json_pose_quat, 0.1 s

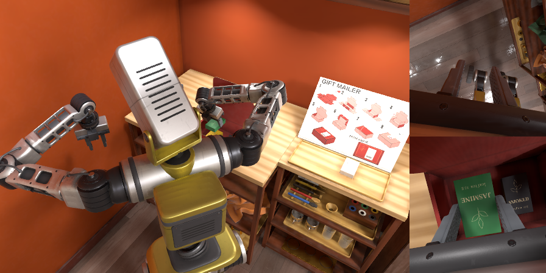R 487 -300 113, 22 -34 -92, -84 -54 0, 54. L 390 215 235, 14 0 -99, 0 -100 0, 40. Base. Camera -540 129 1036, 69 -25 -67, -36 -93 -2
{"right": {"position": [0.487, -0.300, 0.113], "rotation": [0.098, 0.859, -0.468, 0.181], "gripper": 0.054}, "left": {"position": [0.390, 0.215, 0.235], "rotation": [0.001, -0.997, 0.001, -0.072], "gripper": 0.040}, "base": [0.000, 0.000, 0.000]}

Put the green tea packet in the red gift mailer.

{"right": {"position": [0.494, -0.295, 0.113], "rotation": [0.097, 0.862, -0.463, 0.183], "gripper": 0.048}, "left": {"position": [0.390, 0.215, 0.234]}}
